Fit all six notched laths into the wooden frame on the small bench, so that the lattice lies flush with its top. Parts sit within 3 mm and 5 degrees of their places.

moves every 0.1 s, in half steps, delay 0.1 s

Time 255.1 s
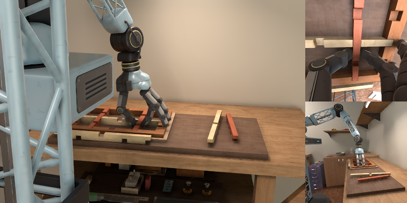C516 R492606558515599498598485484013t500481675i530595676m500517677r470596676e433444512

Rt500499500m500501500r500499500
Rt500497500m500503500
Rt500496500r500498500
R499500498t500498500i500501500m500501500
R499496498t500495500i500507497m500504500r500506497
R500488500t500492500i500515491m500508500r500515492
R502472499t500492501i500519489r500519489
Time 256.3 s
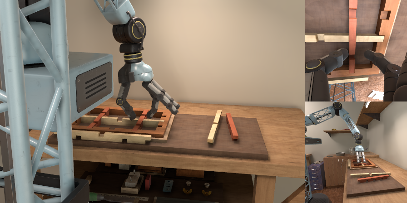C516 R496598558514599498597486483036t500470676i530619662m500529678r470621660e434439510

R598486490499504498500i500504496
R609488488499506498500
R618490489i500503497
R619492487502506499500i500503497
R618494489500504497500
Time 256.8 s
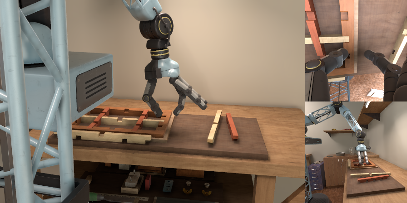C516 R522595555515599497597485480037t500470676i530621660m500529678r470624657e452440511

R614496487500506497500
R606500490i500503497
R595502489502504499500
R576506492499504498500i500503497
R555510494i500503497
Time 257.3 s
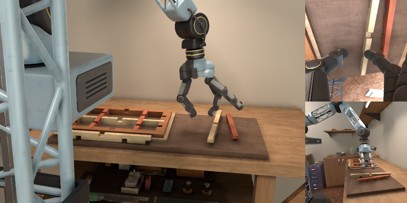C516 R546594552516599496596484476037t500470676i530619662m500529678r470624657e466444512

R534516498i500503497
R520516496502500499500i500503497
R509512498i500503497
Ri500504496
hold
